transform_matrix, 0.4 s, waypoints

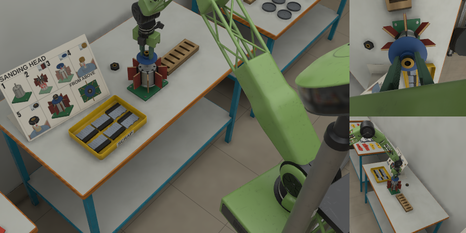R 966 17 187, 0 0 -100, -91 -42 0, 33. Base. Camera -320 775 1506, 53 -38 -76, -56 -83 3
matrix: 0.424 -0.906 -0.001 0.966 -0.906 -0.424 0.003 0.017 -0.003 -0.001 -1.000 0.187; gripper: 0.033
base: 0.000 0.000 0.000

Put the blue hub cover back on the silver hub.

matrix: 0.423 -0.906 -0.001 0.965 -0.906 -0.423 0.003 0.017 -0.003 0.000 -1.000 0.181; gripper: 0.023
